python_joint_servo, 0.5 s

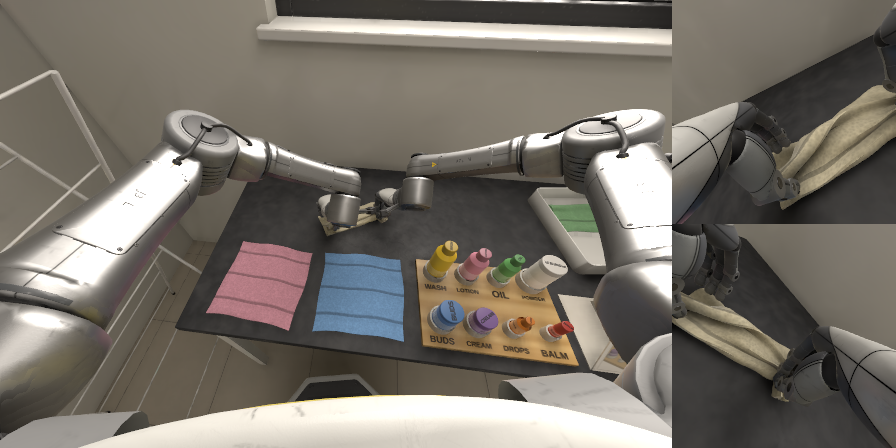R joints 73 51 -101 85 -133 30 -114, 663 -202 30, 0 0 -100, 96 26 0, 0, tips 19 53 131, 24 60 136, 6 62 136, -11 55 132. L joints 85 13 -107 72 -133 67 -65, 658 -32 35, 10 3 -99, -95 -28 -10, 47, tips 13 -19 134, 25 -82 135, 7 -81 135, -11 -81 131. Torso joints 802. Base. Head -4 52. Camera 132 -7 693, 61 -4 -79, -7 -100 0
right.servo_j([1.282, 0.883, -1.765, 1.479, -2.324, 0.531, -1.984])
right.gripper.move(0.000)
right.move_thumb(0.019, 0.053, 0.131)
right.move_index(0.024, 0.060, 0.136)
right.move_middle(0.006, 0.062, 0.136)
right.move_ring(-0.011, 0.055, 0.132)
left.servo_j([1.482, 0.229, -1.863, 1.251, -2.324, 1.163, -1.129])
left.gripper.move(0.047)
left.move_thumb(0.013, -0.019, 0.134)
left.move_index(0.025, -0.082, 0.135)
left.move_middle(0.007, -0.081, 0.135)
left.move_ring(-0.011, -0.081, 0.131)
torso.move(0.802)
base.move(0.000, 0.000, 0.000)
head.move(-0.069, 0.908)

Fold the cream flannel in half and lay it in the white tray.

right.servo_j([1.282, 0.882, -1.767, 1.477, -2.322, 0.531, -1.985])
right.move_thumb(0.021, 0.076, 0.119)
right.move_index(0.022, 0.040, 0.126)
right.move_middle(0.006, 0.051, 0.130)
left.servo_j([1.485, 0.237, -1.860, 1.231, -2.315, 1.146, -1.153])
left.gripper.move(0.045)
left.move_thumb(0.013, -0.020, 0.134)
left.move_index(0.025, -0.081, 0.135)
left.move_middle(0.007, -0.082, 0.135)
